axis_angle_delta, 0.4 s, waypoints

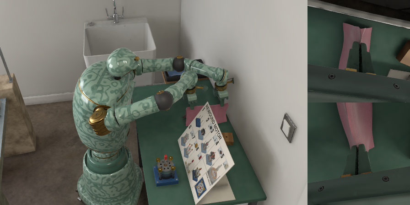R 515 136 113, 12 5 -99, 32 -95 -1, 2. L 685 193 112, 14 5 -99, 31 -95 0, 2. Base. Camera 601 -1318 1335, -16 76 -63, 98 19 -2

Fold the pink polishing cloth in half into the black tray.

right position: -0.7 0.4 4.2; gripper: 0.3
left position: -0.8 0.5 4.2; rotation: -0.02 1.00 0.07 0.1; gripper: 0.3
base: 0.0 0.0 0.0
